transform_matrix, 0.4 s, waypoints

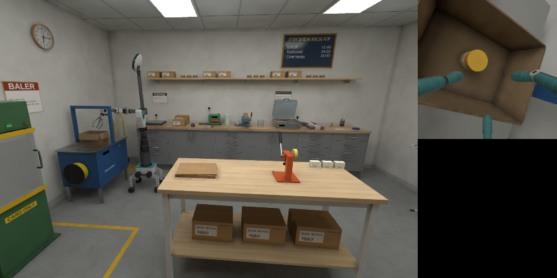R 714 21 1023, 37 30 -88, 92 -22 32, 84, tips 0 -49 199, 42 24 199, -42 24 199. Base. Camera -978 3142 1630, -1 -97 -24, -100 1 0
matrix: 0.099 0.923 0.372 0.714 0.927 -0.222 0.302 0.021 0.361 0.315 -0.877 1.023; gripper: 0.084; thumb: 0.000 -0.049 0.199; index: 0.042 0.024 0.199; middle: -0.042 0.024 0.199
base: 0.000 0.000 0.000

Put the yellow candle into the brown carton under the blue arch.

matrix: 0.099 0.923 0.372 0.681 0.926 -0.222 0.305 -0.045 0.364 0.315 -0.876 1.054; gripper: 0.097; thumb: 0.000 -0.057 0.199; index: 0.049 0.029 0.199; middle: -0.049 0.029 0.199
